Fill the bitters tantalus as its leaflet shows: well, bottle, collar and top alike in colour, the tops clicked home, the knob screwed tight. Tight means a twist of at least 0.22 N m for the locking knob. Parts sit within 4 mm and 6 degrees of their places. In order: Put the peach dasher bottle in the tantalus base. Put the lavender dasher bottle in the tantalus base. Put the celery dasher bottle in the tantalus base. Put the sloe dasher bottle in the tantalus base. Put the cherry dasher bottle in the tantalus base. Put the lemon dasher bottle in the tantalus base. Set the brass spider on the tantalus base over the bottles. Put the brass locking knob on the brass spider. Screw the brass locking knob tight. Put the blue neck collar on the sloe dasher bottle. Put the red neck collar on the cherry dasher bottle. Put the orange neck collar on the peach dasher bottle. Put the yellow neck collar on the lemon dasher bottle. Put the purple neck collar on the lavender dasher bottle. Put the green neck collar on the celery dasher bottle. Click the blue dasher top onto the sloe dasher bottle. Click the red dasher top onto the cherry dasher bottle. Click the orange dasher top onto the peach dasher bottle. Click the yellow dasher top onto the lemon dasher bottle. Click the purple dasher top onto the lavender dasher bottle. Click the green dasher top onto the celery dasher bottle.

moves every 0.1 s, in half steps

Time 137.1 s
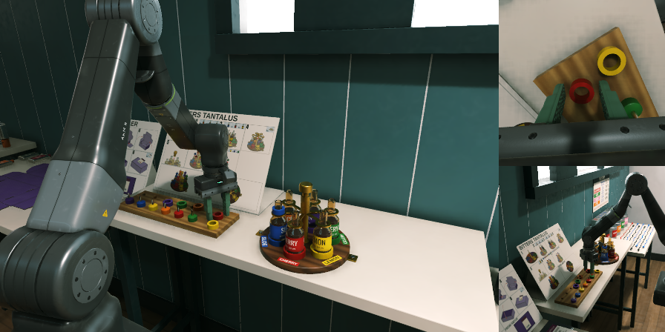C521 R473618461500600500417500444043e444488410

hold
hold
R500500500500500500460
R500500500500500500460
R500498498500500500460
R500498498500500500469
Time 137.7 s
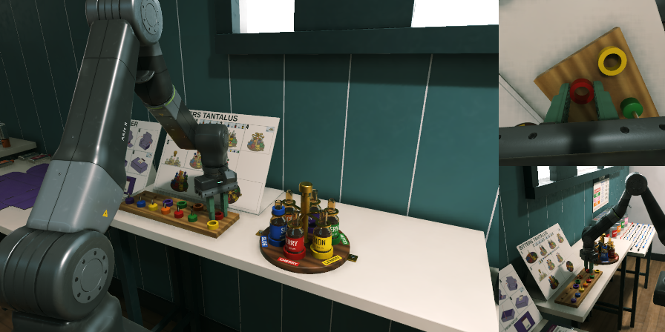C521 R473618462500600500417500444029e444488410

hold
hold
R500486496
R505462492
R517442481
R539432463
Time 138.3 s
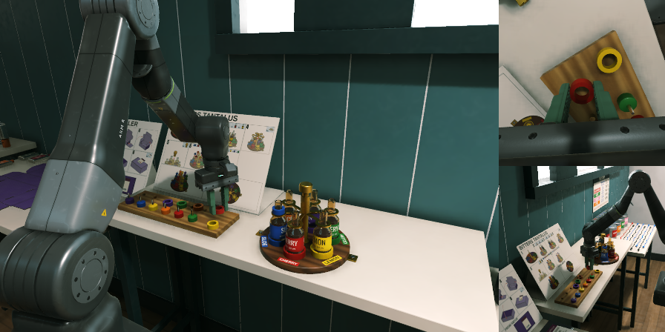C521 R474611460500600500418500443029e444484405

R558432446
R566438438
R569444435
R569446433
R569448433
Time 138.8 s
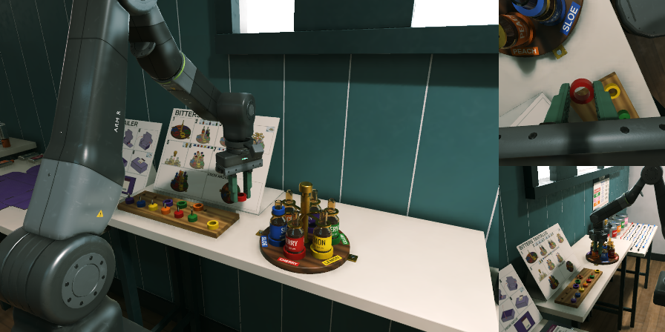C521 R492594444500600500417500444029e448476388

R569448433
R571448433
R571448435
R568450437
R566454436
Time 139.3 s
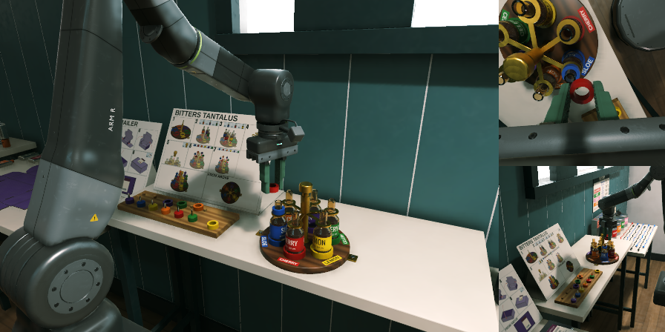C521 R511581426500600500417500444029e452472376

R558468442
R545490455
R528506472
R513510487
R502508496
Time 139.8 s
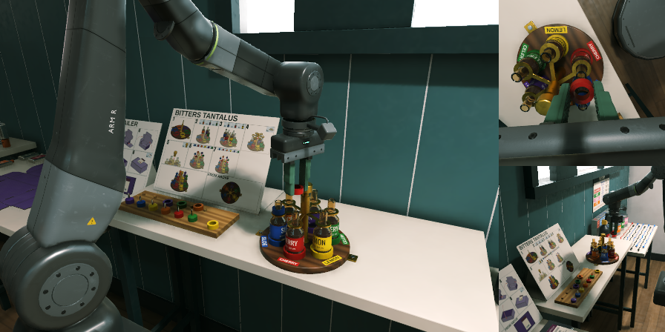C521 R522578416500600500417500444029e456472373

hold
hold
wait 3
R496500500
hold
R496498500
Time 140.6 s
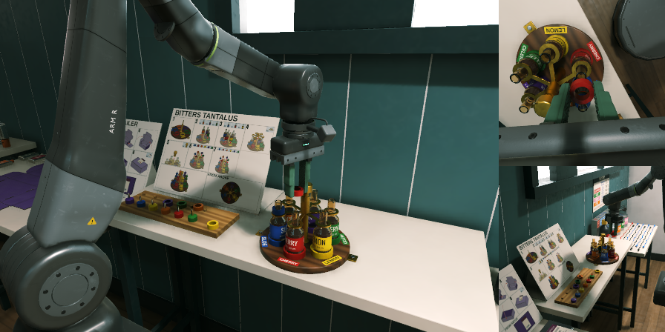C521 R522579416500600500417500444029e456472373

hold
hold
R498524500
R498548502
R500552504
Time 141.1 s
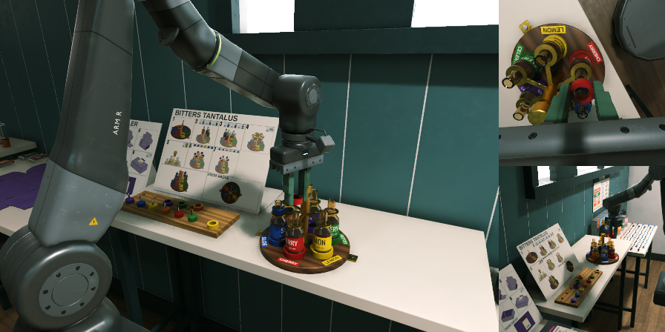C521 R522586417500600500417500444029e458473375

R500544502
R498536500
R496528498
R498524498
R498524500
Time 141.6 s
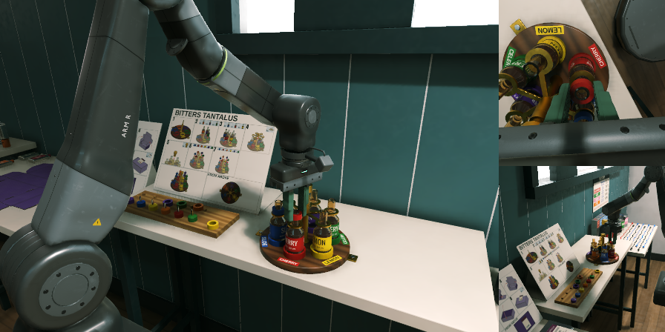C521 R522595417500600500417500444029e462476379

R498522500
R498518498
R498508498
hold
hold
R498498500500500500514
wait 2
